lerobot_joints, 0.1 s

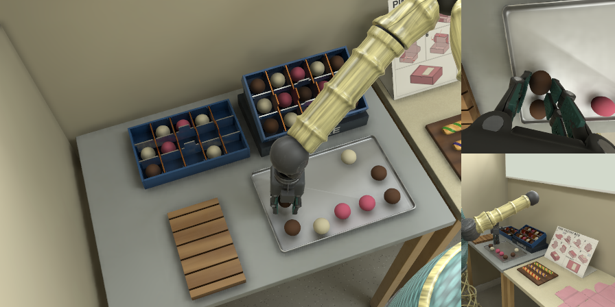R joints 117 36 50 129 -87 -58 132, 550 -100 911, 1 0 -100, -75 -66 -1, 36. Torso joints 663. Base. Camera 180 387 2100, 41 -35 -84, -72 -69 -6
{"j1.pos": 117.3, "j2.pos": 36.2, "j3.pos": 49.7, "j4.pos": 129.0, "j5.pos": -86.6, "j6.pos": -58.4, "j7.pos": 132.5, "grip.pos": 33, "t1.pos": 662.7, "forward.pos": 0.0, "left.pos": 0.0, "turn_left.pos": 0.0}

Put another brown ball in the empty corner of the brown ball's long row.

{"j1.pos": 119.6, "j2.pos": 37.2, "j3.pos": 51.4, "j4.pos": 127.9, "j5.pos": -82.4, "j6.pos": -60.7, "j7.pos": 132.2, "grip.pos": 24, "t1.pos": 661.5, "forward.pos": 0.2, "left.pos": 0.0, "turn_left.pos": 0.0}
